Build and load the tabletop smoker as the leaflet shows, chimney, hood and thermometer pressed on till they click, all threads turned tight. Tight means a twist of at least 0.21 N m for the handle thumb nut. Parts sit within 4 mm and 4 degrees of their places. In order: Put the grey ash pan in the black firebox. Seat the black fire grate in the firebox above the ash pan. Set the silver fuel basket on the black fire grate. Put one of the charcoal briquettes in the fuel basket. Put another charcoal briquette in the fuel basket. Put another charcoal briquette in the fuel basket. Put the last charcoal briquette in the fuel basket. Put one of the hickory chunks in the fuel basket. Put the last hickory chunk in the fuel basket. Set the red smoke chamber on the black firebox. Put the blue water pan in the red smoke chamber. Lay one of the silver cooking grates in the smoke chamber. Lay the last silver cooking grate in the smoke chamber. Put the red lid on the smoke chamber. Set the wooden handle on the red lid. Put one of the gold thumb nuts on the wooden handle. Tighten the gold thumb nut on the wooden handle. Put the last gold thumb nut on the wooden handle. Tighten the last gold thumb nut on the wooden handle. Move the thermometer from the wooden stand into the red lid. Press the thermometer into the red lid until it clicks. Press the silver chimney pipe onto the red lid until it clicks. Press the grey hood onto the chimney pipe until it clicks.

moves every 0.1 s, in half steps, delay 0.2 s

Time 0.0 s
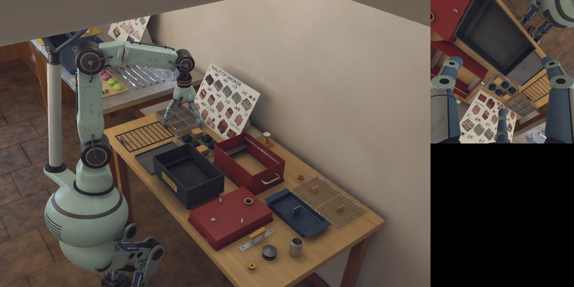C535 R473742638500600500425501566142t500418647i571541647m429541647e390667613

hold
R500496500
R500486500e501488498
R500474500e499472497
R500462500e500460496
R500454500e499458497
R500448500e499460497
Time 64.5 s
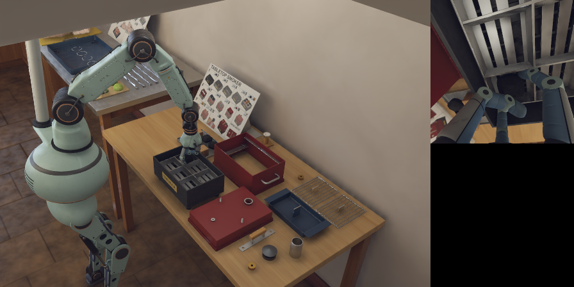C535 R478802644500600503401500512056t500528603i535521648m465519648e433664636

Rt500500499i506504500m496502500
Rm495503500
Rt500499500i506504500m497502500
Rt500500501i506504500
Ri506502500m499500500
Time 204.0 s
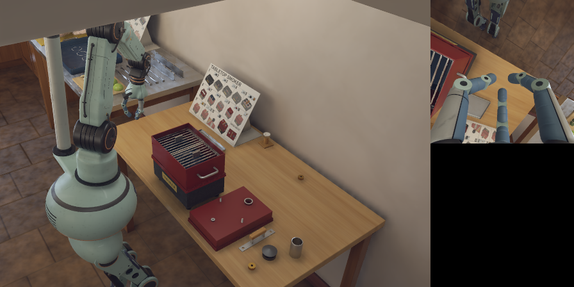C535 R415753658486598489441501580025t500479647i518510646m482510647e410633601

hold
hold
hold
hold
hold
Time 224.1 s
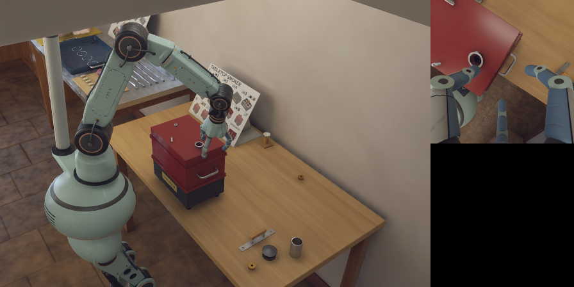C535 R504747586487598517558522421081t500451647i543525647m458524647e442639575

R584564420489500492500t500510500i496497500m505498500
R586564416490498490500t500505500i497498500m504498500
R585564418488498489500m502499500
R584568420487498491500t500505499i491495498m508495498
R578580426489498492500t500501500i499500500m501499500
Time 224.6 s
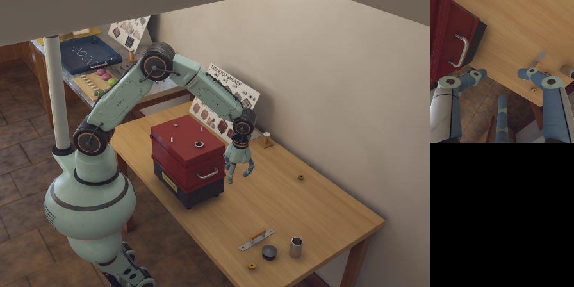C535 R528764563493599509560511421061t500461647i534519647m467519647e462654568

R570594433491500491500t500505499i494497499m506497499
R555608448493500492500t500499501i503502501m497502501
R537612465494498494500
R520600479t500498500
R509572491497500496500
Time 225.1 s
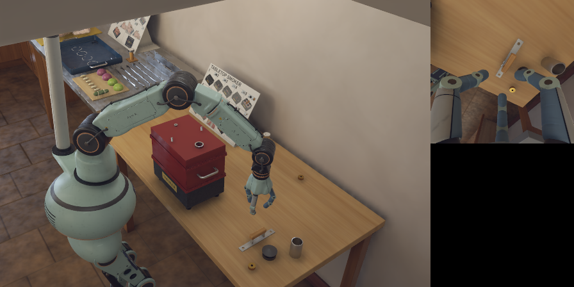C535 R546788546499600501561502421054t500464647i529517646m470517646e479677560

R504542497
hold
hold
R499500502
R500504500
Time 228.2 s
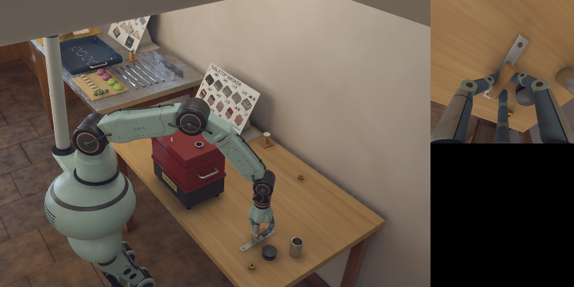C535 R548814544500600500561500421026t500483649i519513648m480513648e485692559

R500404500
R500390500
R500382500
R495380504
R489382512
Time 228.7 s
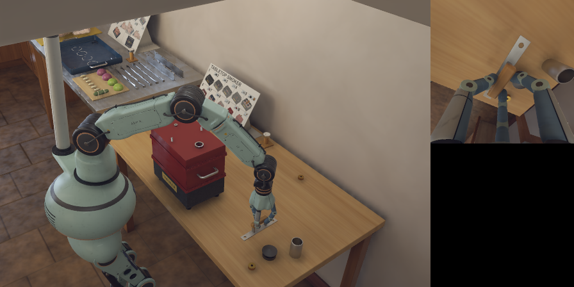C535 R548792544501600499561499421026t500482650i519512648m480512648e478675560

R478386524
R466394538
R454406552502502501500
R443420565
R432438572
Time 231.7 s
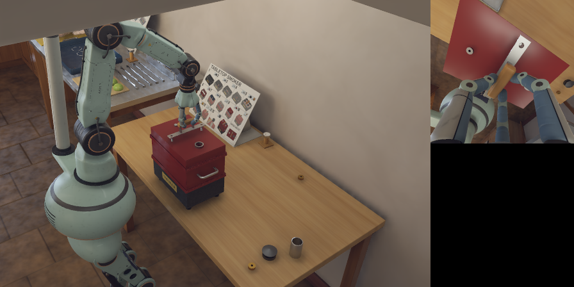C535 R476739622496600506559507419026t500482650i519512648m480512648e414629582

hold
R500500500
R500504500
R500506500
R502504501
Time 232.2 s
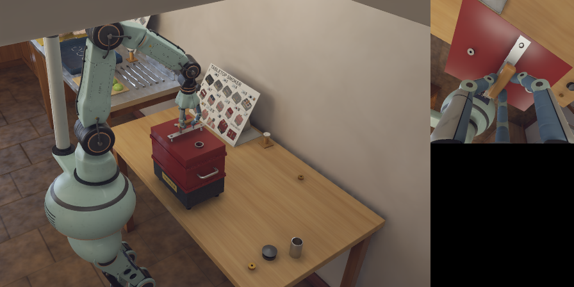C535 R475739622496600507559508419026t500482650i519512648m480512648e414630582

hold
R497500501
hold
R499500497
hold
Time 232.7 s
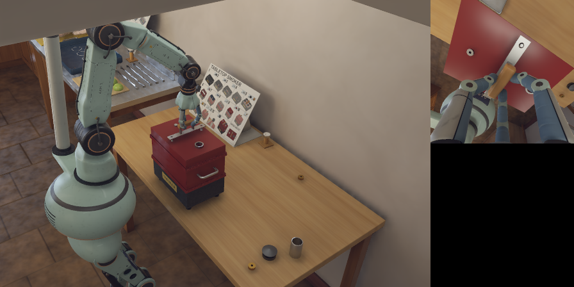C535 R475740622496600507559508419026t500482650i519512648m480512648e414630583

hold
R502500501499500502500
hold
R500504500
R498506499
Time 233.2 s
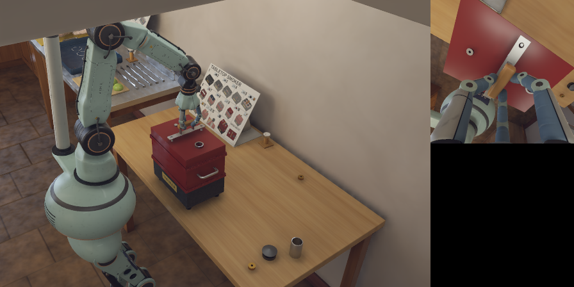C535 R476740622495600506559508419026t500482650i519512648m480512648e415630583

R500508500
R500510500
R500510500
R500508500
R500508500
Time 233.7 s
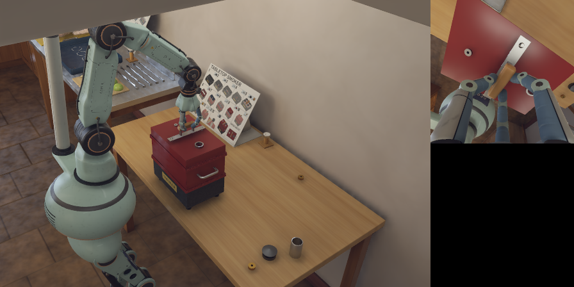C535 R476743622495600506559508419026t500482650i519512648m480512648e416630584

R498510499
hold
R500502500
hold
hold
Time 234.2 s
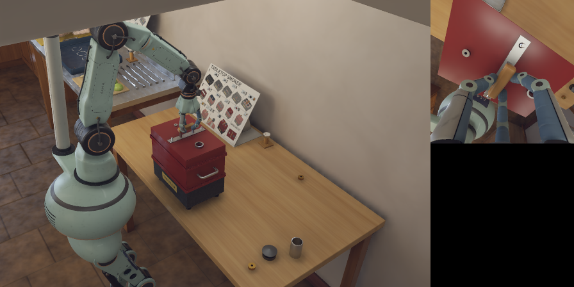C535 R476744622495600506559508419026t500482650i519512648m481512648e417630584

Rt500518492i499499499m501499499
Rt500506498i500499500
Rt500498500i501500500m499500500
R500500500t500495501i502499500m497499500
Rt500494500i504500500m495500500
Rt500482497i514505499m486505499
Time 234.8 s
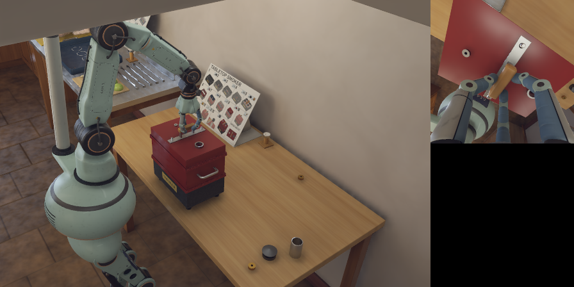C535 R476744622495600506559508419030t500480650i520515648m480515648e417630584

Rt500481496i517507498m484507498
Rt500487498i512506499m489506499
Rt500496499i503501499m498501499
R500488500t500501500i497498500m503499500
R500468500m503498500
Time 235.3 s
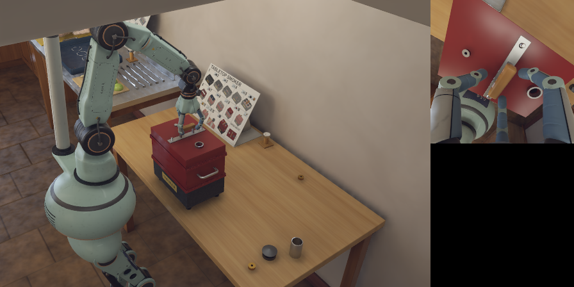C535 R476744622495600506559508419064t500461647i535521647m465521647e417630584

R508452486500504500500
R521444461500510500500
R538466434497516501500
R552508407497524501500
R561542394496528500500
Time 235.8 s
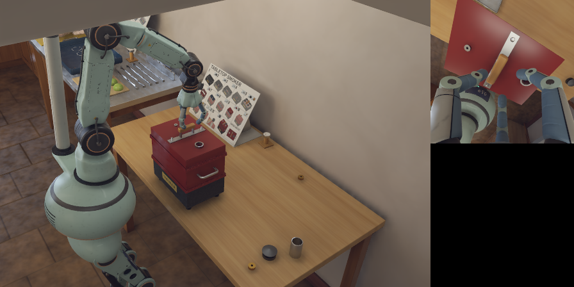C535 R480734614496600506553508416058t500463647i532518647m468519647e413629580

R562550393496530500500
R564550389496530500500
R560550392494530499500
R560550392494528499500
R563550391495528497500
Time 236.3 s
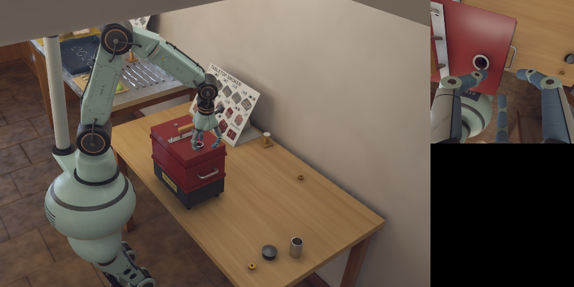C535 R497746585496600505528506404058t500463647i532518647m468519647e428633578

R564552389496530498500
R563552391496530498500
R561552390495530497500
R561550390495528497500
R562550393495528497500
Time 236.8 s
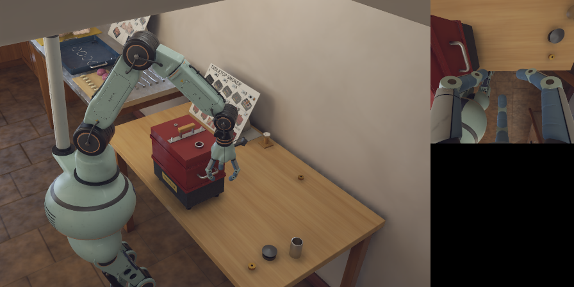C535 R514759556498600504500504400058t500463647i532518647m468519647e448643568

R563552391496530498500
R561556394496528498500
R559566398496528498500
R554580407496526498500
R549596417495522497500
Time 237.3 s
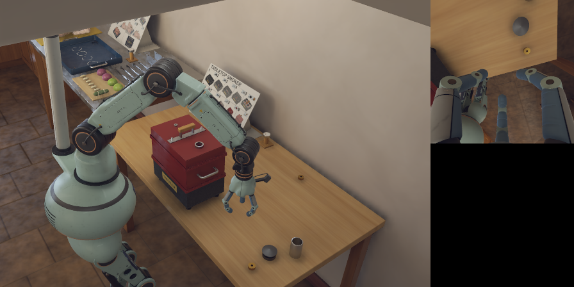C535 R530774527499600502474501403058t500463647i532518647m468519647e465660552

R538610434496518498500
R527622453497512496500
R517612473497506496500
R508592489
R504562497499502497500
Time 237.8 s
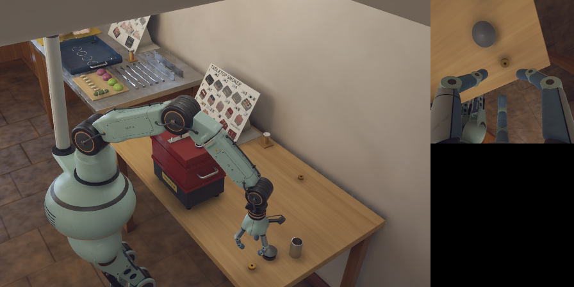C535 R539802511499600501461500408058t500463647i532518647m468519647e478686541

R502528501
R500506500498500499500
R500500500
hold
Rt500505500i495497500m505497500
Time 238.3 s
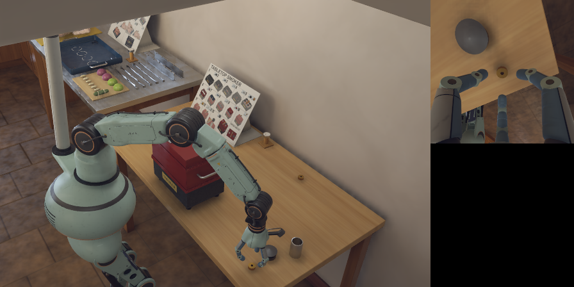C535 R540810511500600500460500408058t500463647i532518647m468519647e480691540

R500502500
Rt500505500i495497500
Rt500501500i499499500m501499500
Rt500505499i494497498m506497498
Rt500503500i498499500m503499500
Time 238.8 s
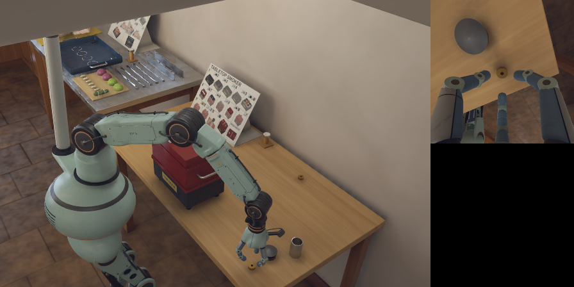C535 R540810511500600500460500408047t500468647i527515647m472516647e480691540

Rt500504499i495497499m505497499
R500510500t500499500i501500500m499500500
R497526501t500499500i501501500m499500500
R497530501
R498516499
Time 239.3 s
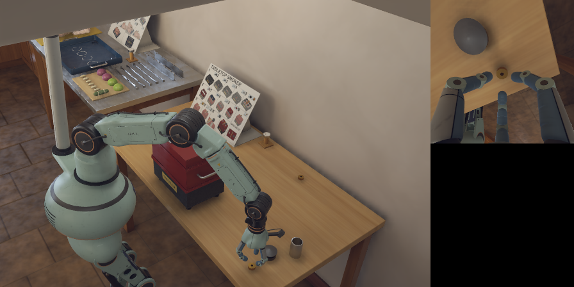C535 R540813511500600500460500408041t500471646i524514646m475514646e480693540

hold
Rm500500501
hold
R500510500t500504500i497498500m504498500
R500530500
R499538502t500504501m505497500
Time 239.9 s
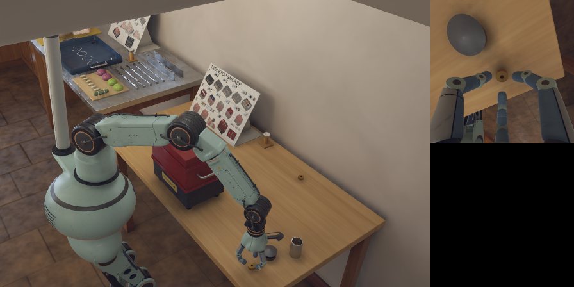C535 R539815511500600500460500408042t500471646i525515646m475514647e481695539

R500532500t500504500i497498500m504498500
R500516500t500505500i497498500m504498500
Rt500505500i497498501m504498500
R500502500t500505500i497498500m504498500
Rt500505500i496498500m504497500
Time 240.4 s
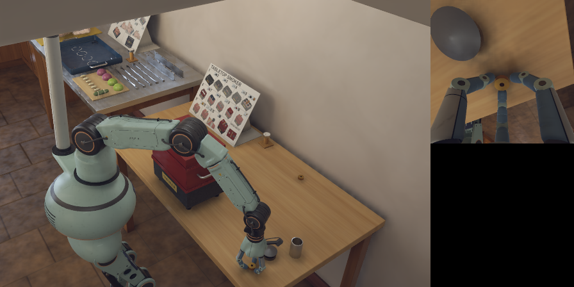C535 R539822511500600500460500408028t500478647i520512646m481511647e482700539

R500500500t500500499i496497500m500500499
Rt500502499i499500500m502499499
Rt500506497i495497497m507496496
Rt500510497i491495495m511493495
hold
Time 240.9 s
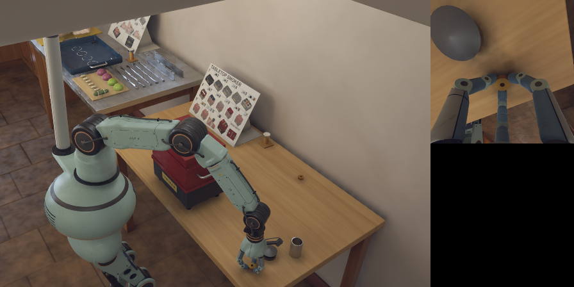C535 R539822511500600500460500408024t500480647i518510647m483510647e482700539

Rt500508497
Ri491494496
R500490500
R500474500
R500446500
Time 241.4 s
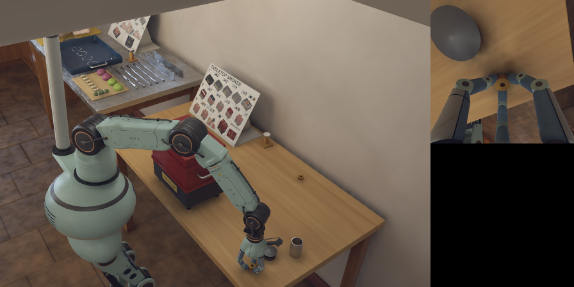C535 R539822511500600500460500408022t500482647i517510646m484510646e482699539

R500416500
R500392500
R500382500
R496380503t500510495i489493494m511492494
R492378511501498503500t500511495i488492494m513491494
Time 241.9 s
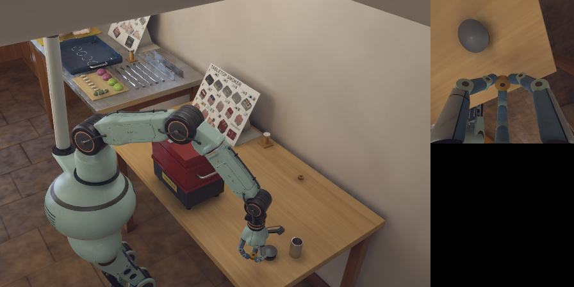C535 R539801511501600499460500408022t500482647i517510646m484510646e477682541

R482384525501494503500i487492493m513491493
R470390539500488500500
R456406556500484500500
R445422573501482503500
R438440582501478503500
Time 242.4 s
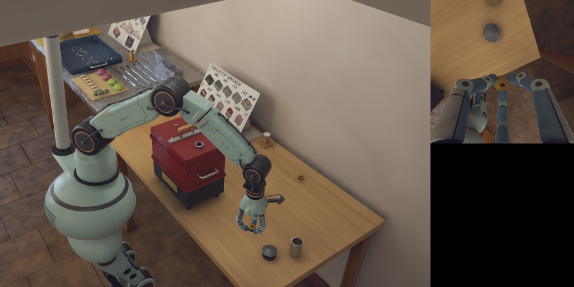C535 R534770517501600499466500406021t500482646i516510646m484510646e464660550

R431454590502476501500
R427468595502474501500
R425474598501474503500
R426476596501474503500
R428476596501474503500
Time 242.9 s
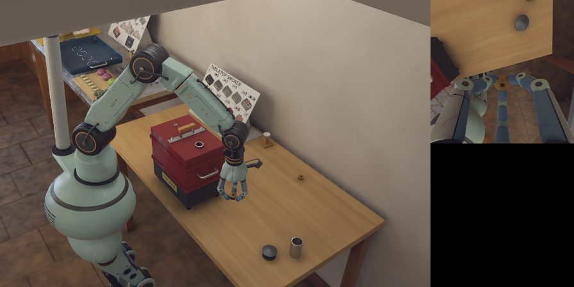C535 R514756543501600499489499401021t500482646i516510646m484510646e446642564

R428476596501474503500
R426478596502472501500
R426478596502474501500
R425476598501474503500
R426476596501474503500
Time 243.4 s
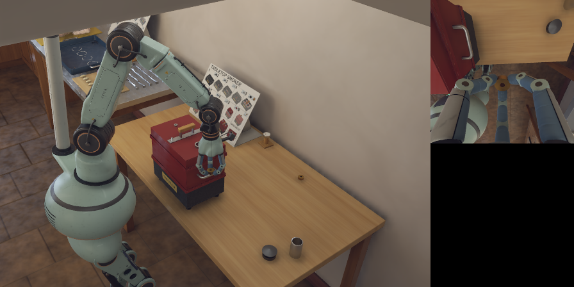C535 R496750566501600499511499401021t500482646i516510646m484510646e426632575

R426476596502474501500
R427476595504474502500i489491494m513490493
R426476596503472504500
R427476599501472503500
R428476596502474501500
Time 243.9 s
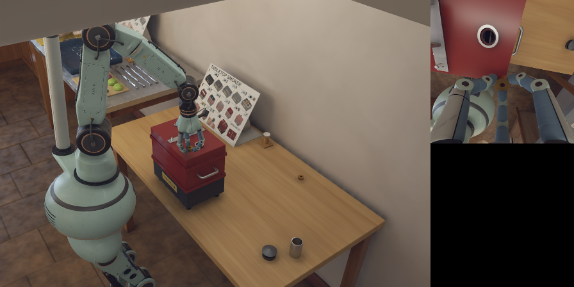C535 R476744592501600499535499406021t500482647i517510646m484510646e406628577

R440490579504480502500
R461516552503486504500
R480526528
R493516512
Rt500510496i490494495m510492495
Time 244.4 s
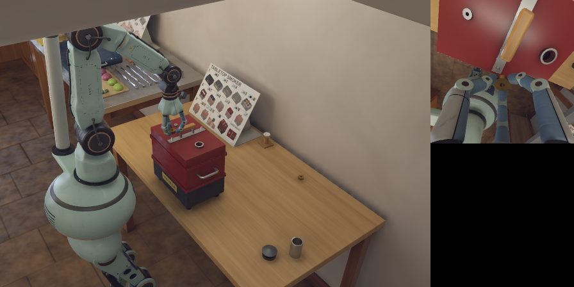C535 R460742611501600499552499415021t500481647i517509646m484509646e402627575

Rt500508496i492495496m508493496
hold
hold
hold
hold
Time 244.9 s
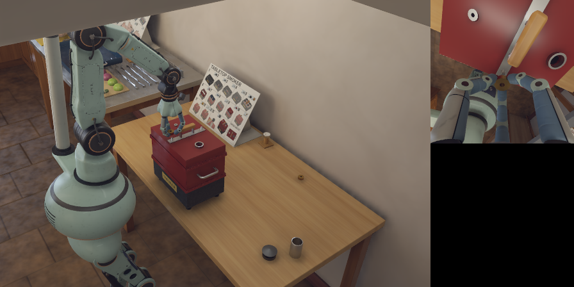C535 R460743612500600499552500415022t500481646i517510646m484509647e402627575

hold
R504512502501500498500
R507522504
R505516503503500499500
hold
R498500499
